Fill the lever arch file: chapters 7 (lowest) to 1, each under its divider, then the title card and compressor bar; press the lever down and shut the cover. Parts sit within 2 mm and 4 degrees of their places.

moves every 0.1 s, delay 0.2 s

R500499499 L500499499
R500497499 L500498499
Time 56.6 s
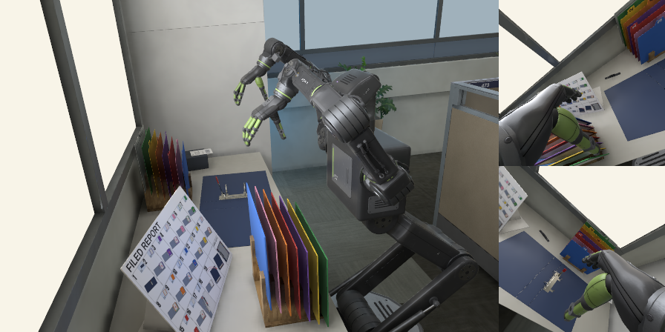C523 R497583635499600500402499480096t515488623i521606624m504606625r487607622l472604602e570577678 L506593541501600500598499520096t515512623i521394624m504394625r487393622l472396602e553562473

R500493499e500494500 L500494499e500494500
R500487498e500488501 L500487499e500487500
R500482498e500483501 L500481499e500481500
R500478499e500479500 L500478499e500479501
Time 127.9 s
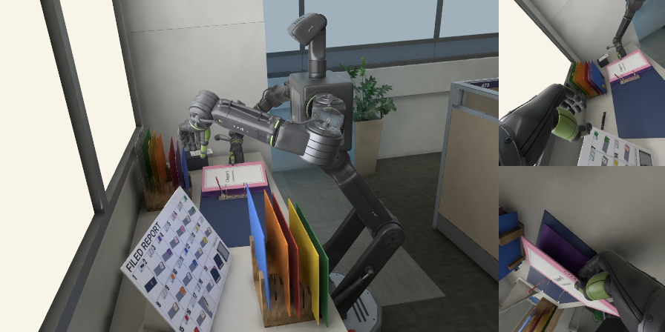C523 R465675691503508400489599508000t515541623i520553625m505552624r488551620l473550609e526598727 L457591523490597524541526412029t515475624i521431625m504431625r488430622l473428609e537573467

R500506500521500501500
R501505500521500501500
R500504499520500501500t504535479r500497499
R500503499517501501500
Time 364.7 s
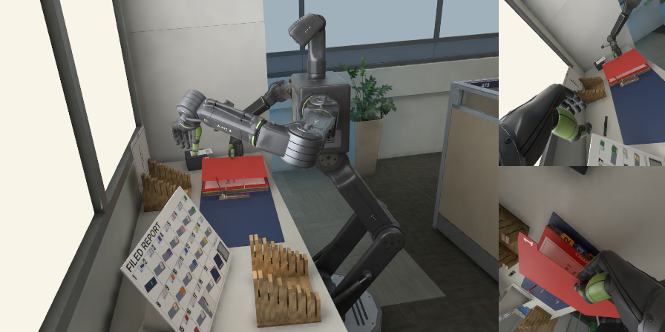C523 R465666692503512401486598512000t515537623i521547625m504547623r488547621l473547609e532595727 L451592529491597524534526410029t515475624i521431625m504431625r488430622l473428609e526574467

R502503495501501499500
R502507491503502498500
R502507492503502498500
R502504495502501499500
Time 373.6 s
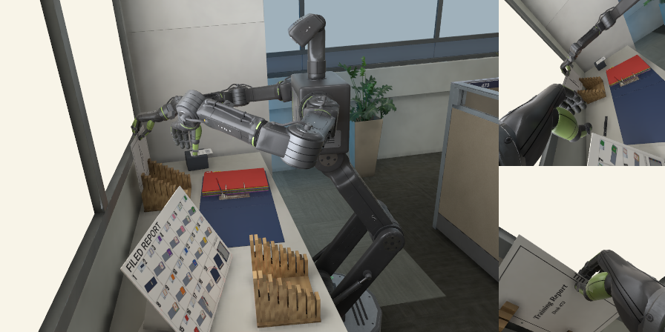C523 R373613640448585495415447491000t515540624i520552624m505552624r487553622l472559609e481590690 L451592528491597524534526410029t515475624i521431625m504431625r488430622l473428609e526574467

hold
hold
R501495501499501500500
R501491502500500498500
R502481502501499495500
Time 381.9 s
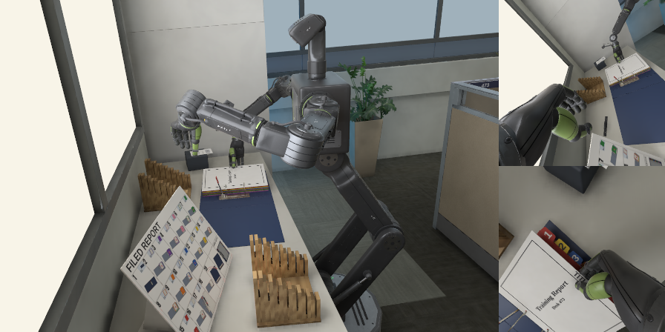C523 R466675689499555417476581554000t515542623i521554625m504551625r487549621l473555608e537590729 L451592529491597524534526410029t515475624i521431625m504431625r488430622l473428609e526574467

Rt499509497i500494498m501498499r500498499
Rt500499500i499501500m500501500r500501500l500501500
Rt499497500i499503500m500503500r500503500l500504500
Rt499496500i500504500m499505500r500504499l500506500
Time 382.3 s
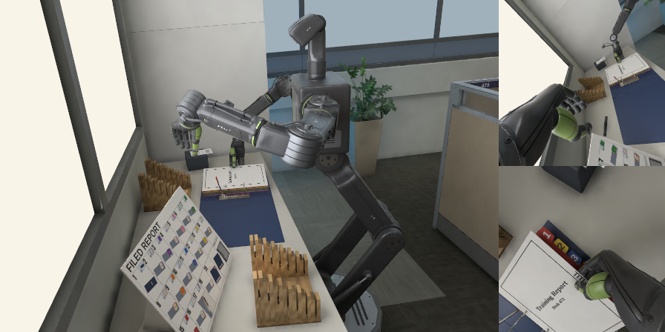C523 R466675690499555417477581554000t515541624i522555626m504552625r487550621l473556608e537589729 L451592529491597524534526410029t515475624i521431625m504431625r488430622l473428609e526574467

Rt499494500i500505499m500509500r500510500
Rt500493500i500504500m500510501l500503501
Rt500496500i500502500m500512502r501507501l500502501
R501501502m500512503
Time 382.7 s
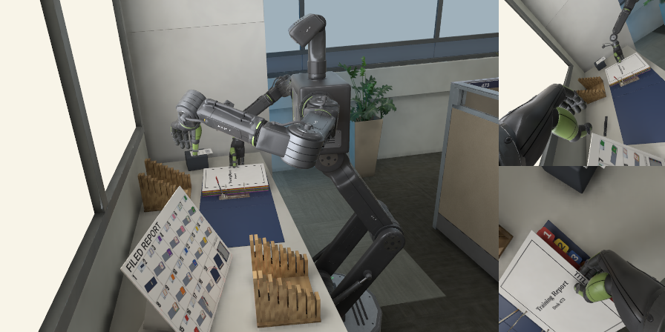C523 R466675689499556417476580554009t515533624i521561625m504555623r487559621l473562609e537589729 L451592529491597524534526410029t515475624i521431625m504431625r488430622l473428609e526574467

R501502506m499512503
R501504510501500500500m499511504
R501504509m499509503
R501504507
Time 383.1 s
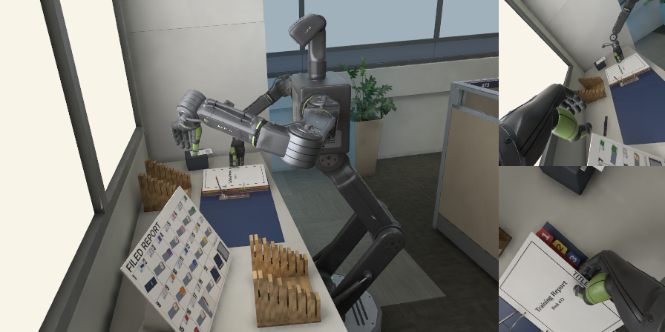C523 R466676692499557418476580555013t515533624i521561626m504561624r488560621l473562609e538589729 L451592529491597524534526410029t515475624i521431625m504431625r488430622l473428609e526574467

R501504506m500509504
R501504504
R501503505m500506504
R501500506m500500501
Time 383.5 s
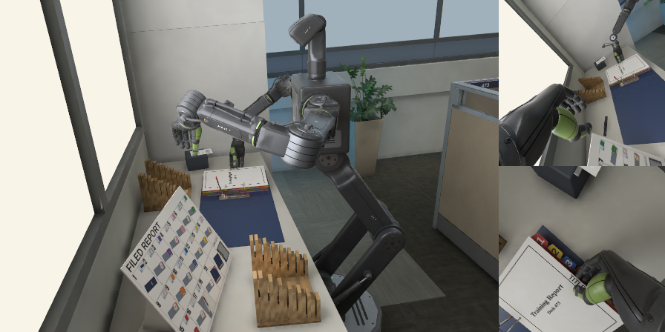C523 R466677694499557418476580555014t515533624i521560625m504565626r488561622l473562609e537590729 L451592529491597524534526410029t515475624i521431625m504431625r488430622l473428609e526574467

R501494509501500500500m500500501
R501487512503500500500t500493501i500507500m500506500r500507500l500508500
R499477508504500501500t500492501i500508500m500505499r500509500l500509500
R497471500504498501500t500493500m500504498r500507500
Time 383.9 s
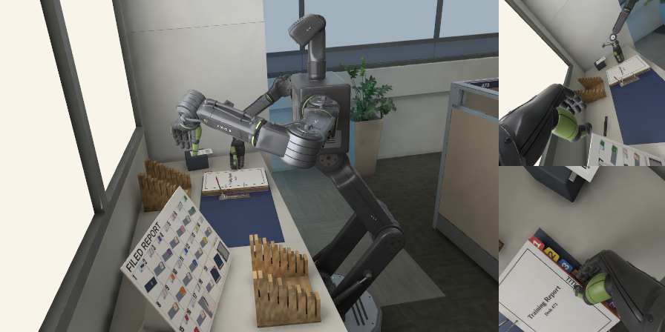C523 R466674699499559419477578558021t515530624i521564625m504567627r488564622l473566609e538588730 L451592529491597524534526410029t515475624i521431625m504431625r488430622l473428609e526574467

R493471489504495500500m500500499
R488475477505491500500
R480484463506486500500e474510494
R475492452507483500500
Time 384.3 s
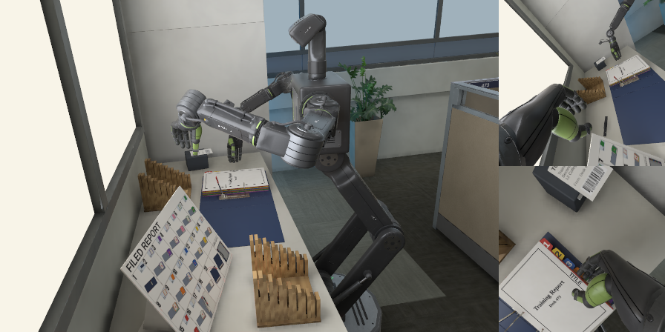C523 R463664695504564423472575561029t515525624i521568625m504569626r488569622l473571609e538586730 L451591529491597524534526410029t515475624i521431625m504431625r488430622l473428609e526574467

R471496445509482501500
R470499443510483502500
R469499442512485504500
R469499442515487506500
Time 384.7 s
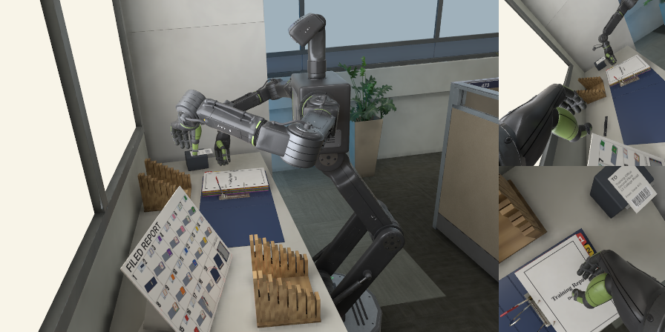C523 R451663673522573436456566560029t515525624i521568625m504569626r488569622l473571609e519594723 L450592529491597524534526410029t515475624i521431625m504431625r488430622l473428609e526574467

R468498443517489507500
R469498445517491508500e447507452
R472498450516492508500
R476498459514493507500
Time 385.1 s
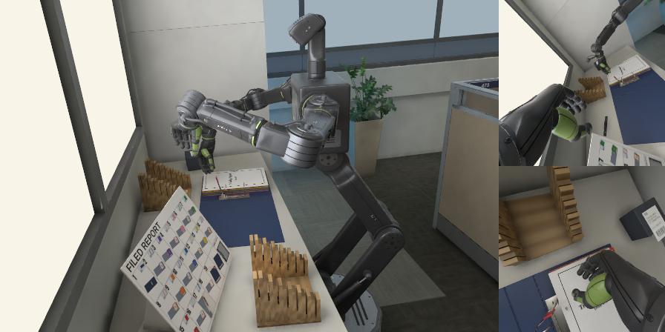C523 R437663650524588459440547565029t515525624i521568625m504569626r488569622l473571609e496600706 L451592529491597524534526410029t515475624i521431625m504431625r488430622l473428609e526574467

R484499471509495505500
R491499482505497503500
R496499492503498502500
hold
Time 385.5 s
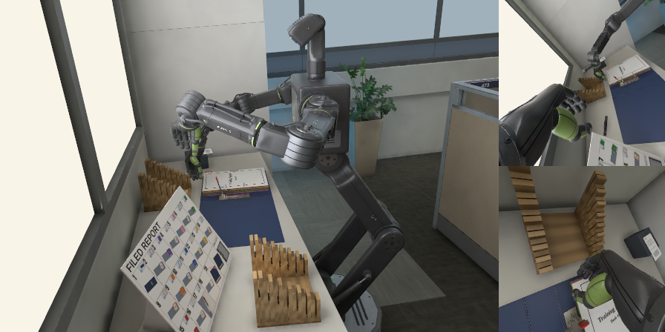C523 R429663637520595475432532566029t515525624i521568625m504569626r488569622l473571609e485601691 L451592528491597524534526410029t515475624i521431625m504431625r488430622l473428609e526574467

hold
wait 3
R501500502
hold
hold
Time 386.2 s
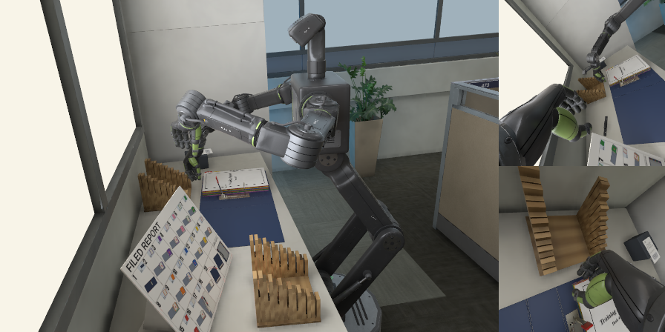C523 R428663636520595476431530566029t515525624i521568625m504569626r488569622l473571609e484601690 L451592528491597525534526410029t515475624i521431625m504431625r488430622l473428609e526574467

hold
R502499501 B500500504
B500501517
B500502535
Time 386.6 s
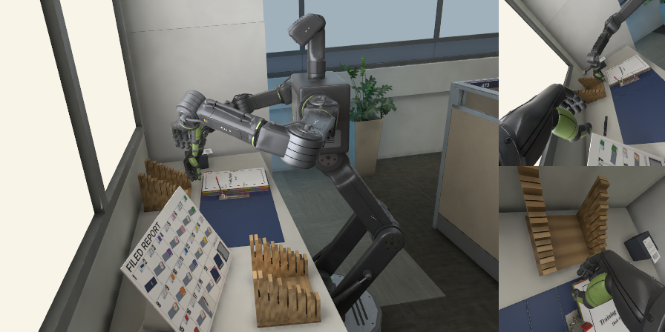C523 R428663635520595477431530565029t515525624i521568625m504569626r488569622l473571609e484601690 L451592528491597524535526410029t515475624i521431625m504431625r488430622l473428609e527574467

B500502550
B500502561
B500503565
B501503563
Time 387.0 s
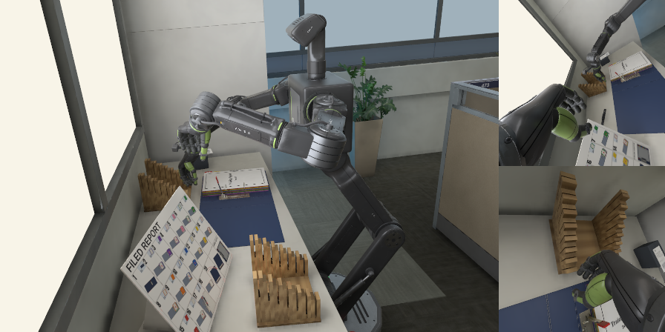C523 R424663617523595479423531556029t515525624i521568625m504569626r488569622l473571609e472601678 L461592513488597523546526415029t515475624i521431625m504431625r488430622l473428609e545574462

B501502555
B500502543
B500501526
hold
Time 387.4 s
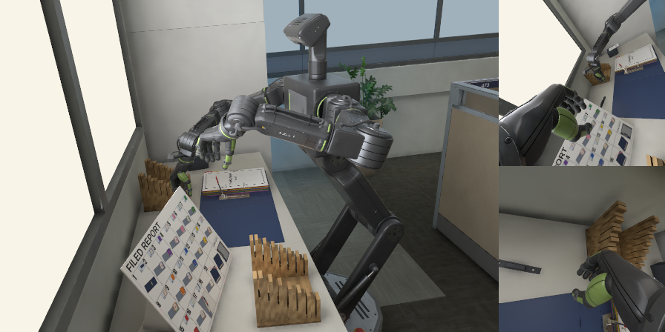C523 R423663592526595484415530542029t515525624i521568625m504569626r488569622l473571609e460601661 L476592496484597521560526424029t515475624i521431625m504431625r488430622l473428609e567574461

R500499502
hold
hold
hold
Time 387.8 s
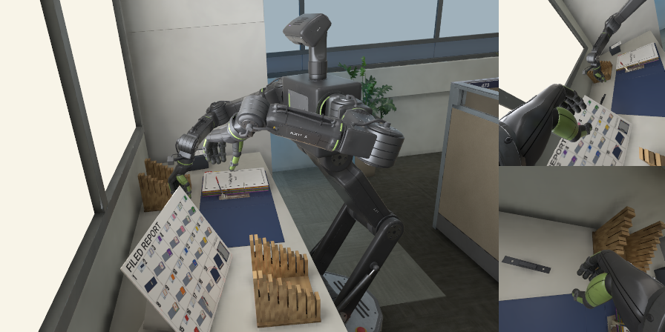C523 R422663591526595484414530541029t515525624i521568625m504569626r488569622l473571609e459601660 L478592495484597520561526425029t515475624i521431625m504431625r488430622l473428609e569574461

R500502496501498502500
R497505490502495505500
R494511481504491509500
R493515473505488512500
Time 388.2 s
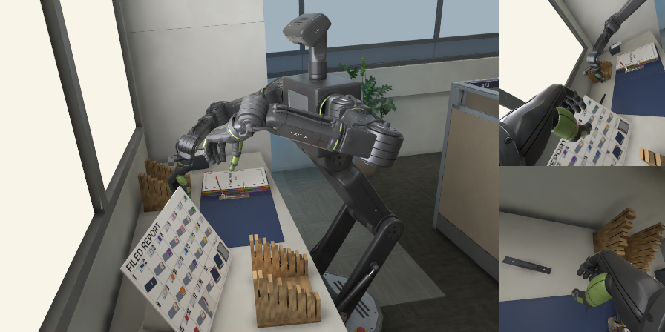C523 R422664588523596486412527538029t515525624i521568625m504569626r488569622l473571609e458602658 L478592495484597520561526425029t515475624i521431625m504431625r488430622l473428609e569574461

R492517470505486514500
R492516471505487514500
R494513478504490511500
R497508486502493508500
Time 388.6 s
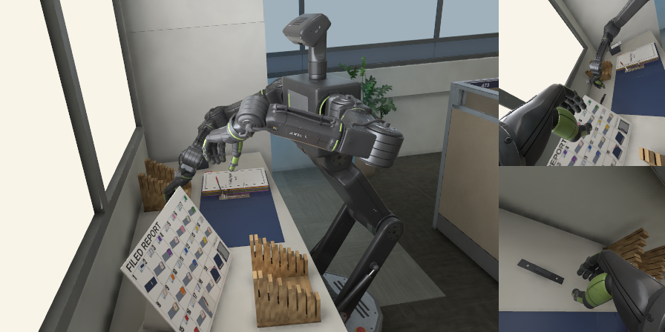C523 R417672577507600497403507522029t515525624i521568625m504569626r488569622l473571609e458605645 L478592495484597520561526425029t515475624i521431625m504431625r488430622l473428609e569574461

R499504495
hold
R500499501
R500498501500500500500
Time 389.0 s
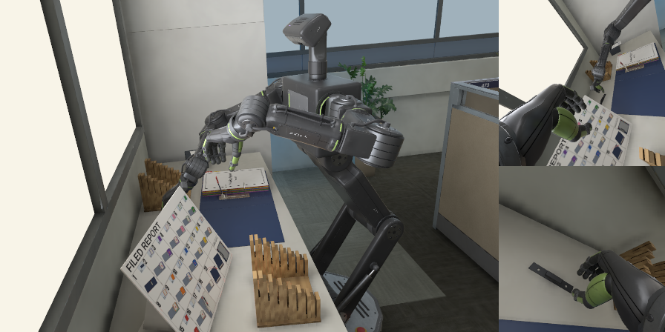C523 R416674573500600500401500516029t515525624i521568625m504569626r488569622l473571609e459607641 L478592495484597520561526425029t515475624i521431625m504431625r488430622l473428609e569574461

hold
hold
R501499501
hold
Rt500501500i500499500m500499500r500498500l500498500
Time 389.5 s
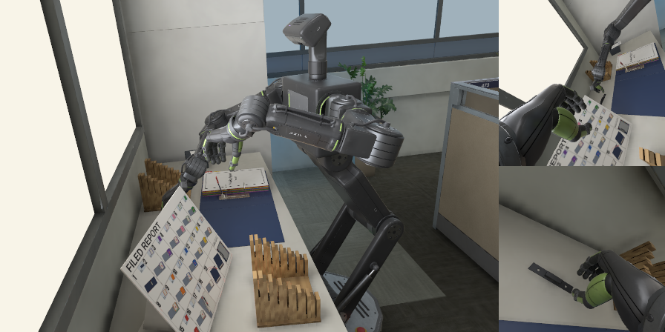C523 R415674573500600500401500516029t515525624i521568625m504569626r488569622l473571609e459607641 L478592495484597520561526425029t515475624i521431625m504431625r488430622l473428609e569574461

R500501498t501506499i500497499m500497499
R499503494t500501500i500499500m500499499
R498506487t501507499i500496499m500498499
R497509482t501512497i499494499m500497499e504503476
R498510480t501516496i499492498m500496499e505503473
R497509482500501501500t499495502i500503501m500501501
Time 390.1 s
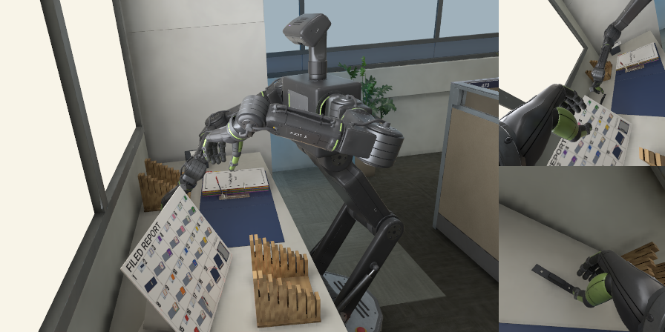C523 R414676568500600500401500516021t515530623i521565625m504567625r488567622l473570609e460608635 L478592495484597520561526425029t515475624i521431625m504431625r488430622l473428609e569574461

R498507486t499489503
R499504491
hold
hold
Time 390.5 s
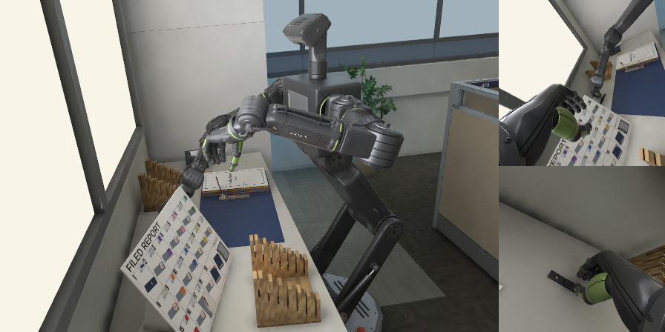C523 R413680561500600500402500517021t515530624i521566625m504566625r488567622l473569609e462609626 L478592495484597520561526425029t515475624i521431625m504431625r488430622l473428609e569574461

hold
R501499501
hold
hold
